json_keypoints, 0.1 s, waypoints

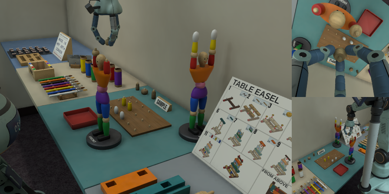R 401 40 368, 0 0 -100, -30 95 0, 21, tips 0 -19 147, 16 9 147, -16 9 147. Base. Camera 318 -963 593, 20 90 -40, 98 -20 2
{"arm": {"points": [401.4, 39.1, 488.4, 407.5, 19.8, 368.3, 394.9, 59.2, 368.5], "thumb": [0.0, -19.4, 146.6], "index": [15.7, 9.1, 146.7], "middle": [-16.3, 8.8, 147.0]}, "base": [0.0, 0.0, 0.000]}

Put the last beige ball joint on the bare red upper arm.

{"arm": {"points": [389.8, -18.6, 498.4, 393.0, -31.8, 378.4, 385.0, -6.7, 378.4], "thumb": [0.0, -16.6, 145.3], "index": [12.5, 7.3, 145.3], "middle": [-12.5, 6.8, 145.4]}, "base": [-0.1, 0.9, 0.000]}
